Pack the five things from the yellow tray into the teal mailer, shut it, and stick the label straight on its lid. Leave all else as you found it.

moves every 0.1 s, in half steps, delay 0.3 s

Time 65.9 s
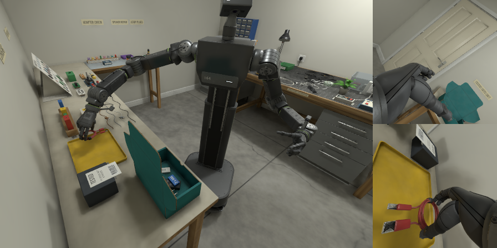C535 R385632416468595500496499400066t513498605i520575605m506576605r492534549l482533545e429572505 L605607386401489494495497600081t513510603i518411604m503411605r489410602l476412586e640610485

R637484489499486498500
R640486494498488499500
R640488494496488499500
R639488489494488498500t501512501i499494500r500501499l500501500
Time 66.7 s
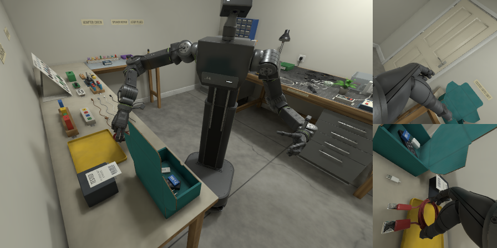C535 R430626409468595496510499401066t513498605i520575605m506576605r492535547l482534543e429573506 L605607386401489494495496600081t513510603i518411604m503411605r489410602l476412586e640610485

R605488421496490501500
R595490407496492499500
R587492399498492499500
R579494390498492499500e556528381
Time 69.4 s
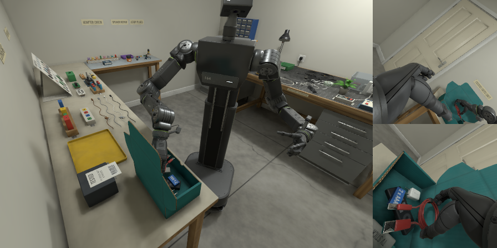C535 R476627362470595488524495403066t512498605i520575605m505576605r492536547l482535543e454592458 L605607385401489494495496600081t513510603i518411604m503411605r489410602l476412586e640610485

R499562502
R501550502
R501536502
R499522502
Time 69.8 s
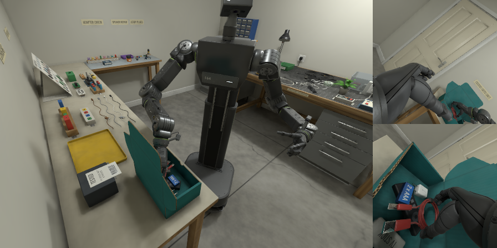C535 R476638362470595488524495403066t512498605i520575605m505576605r492536547l482535543e456595460 L605607385401489494495496600081t513510603i518411604m503411605r489410602l476412586e640610485

hold
R499502502
hold
hold
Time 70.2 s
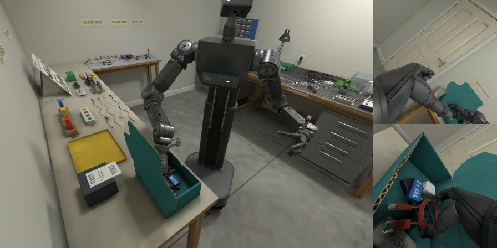C535 R476645362470595488524495403066t512498605i520575605m505576605r492536547l482535543e458598460 L605607385401489494495496600081t513510603i518411604m503411605r489410602l476412586e640610485

Rt501509501i500495500m500496499
Rt500503500i500498500m500498500
Rt500499500i500501500m500501500
Rt500499500i500502500
Rt500499500i500502500m500502500
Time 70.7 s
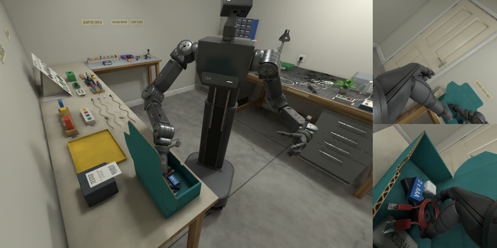C535 R476646362470595488524495403066t513498605i520575605m505576605r492536547l482535543e458598460 L605607385401489494495496600081t513510603i518411604m503411605r489410602l476412586e640610485

Rt500498500i500503500m500503500
Rt500496499i500506500m500507500r500499501l500500501
Ri500507500l500500502
Rt500499500r500498505l500499503
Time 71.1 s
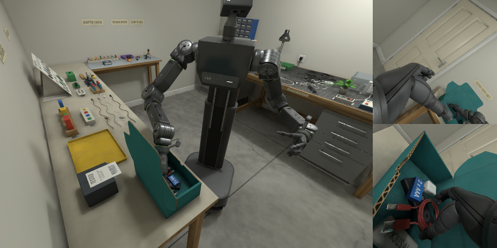C535 R476646362470595488524495403070t513496604i520577605m505578605r492536547l482535543e458598460 L605607385401489494495496600081t513510603i518411604m503411605r489410602l476412586e640610485

Rt500501501m500502500r500499504l501498505
R499496502l500499503
R499476502r500500502l500500502
R499450504l500500501
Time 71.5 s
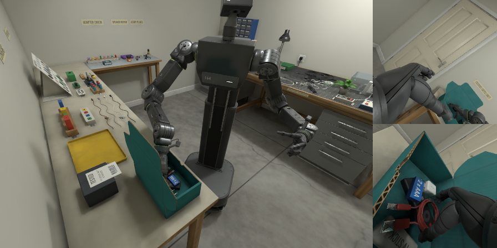C535 R476646362470595488524495403080t512492604i520585605m506584605r492535549l481535545e458598460 L605607385401489494495496600081t513510603i518411604m503411605r489410602l476412586e640610485

R500416506496498499500r500500502e471472498
R503394511494496498500l500500501
R510388524486494492500r500500502
R516398536477490485500r500500502l501499501
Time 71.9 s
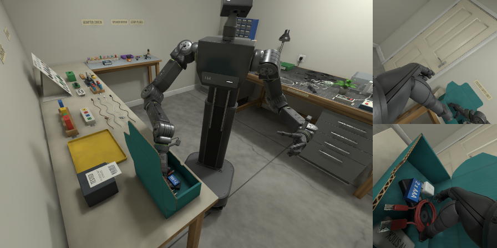C535 R476644362470594488524495403079t513494604i520585605m506585605r492534552l481534548e457597460 L605607385401489494495496600081t513510603i518411604m503411605r489410602l476412586e640610485

R519422547468488480500
R522444552463486478500
R524462553461488478500
R524470551459488477500
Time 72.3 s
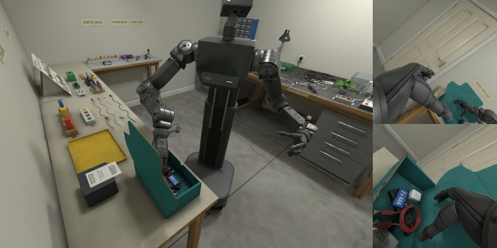C535 R477625365474594480527487405079t513494604i520585605m506585605r492534555l482533549e451593463 L605607385401489494495496600081t513510603i518411604m503411605r489410602l476412586e640610485

R523472549458494479500
R522466544458498479500
R520454539458508481500
R517440532461516484500
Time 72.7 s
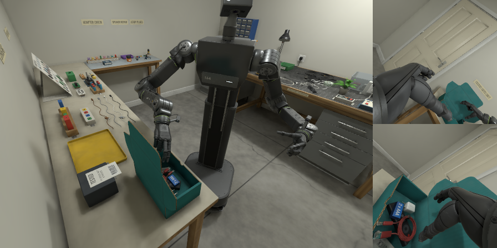C535 R482617372487590458531464412079t513494604i520585605m506585605r492534555l482532550e446596477 L605607386401489494495497600081t513510603i518411604m503411605r489410602l476412586e640610485

R519424529469526486500
R519414527475532486500
R516420524483530489500
R511436520490526491500
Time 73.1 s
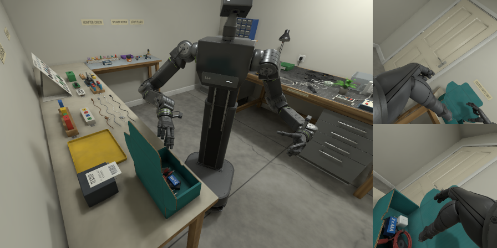C535 R485609378494579438524441423079t513494604i520585605m506585605r492534555l482532550e448603488 L605607386401489494495497600081t513510603i518411604m503411605r489410602l476412586e640610485

R506460514
hold
hold
hold
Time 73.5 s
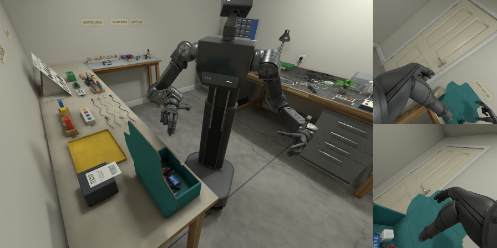C535 R488596381489572431507432427079t513494604i520585605m506585605r492534555l482532550e457611489 L605607385401489494495496600081t513510603i518411604m503411605r489410602l476412586e640610485

hold
hold
hold
R502500501
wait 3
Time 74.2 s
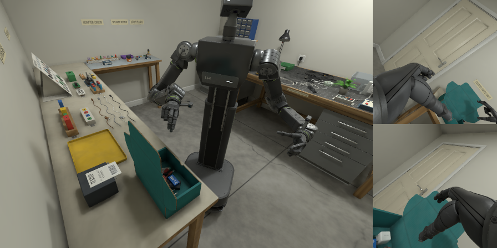C535 R488594382487572431504431428079t513494604i520585605m506585605r492534555l482532550e459612488 L605607385401489494495496600081t513510603i518411604m503411605r489410602l476412586e640610485

hold
R499494504e494492498 L499494502
R499480504e494480498 L499482502e500484500
R499462502e496464499 L499462502e502466501
R501444502e499450496 L499446502e502452501
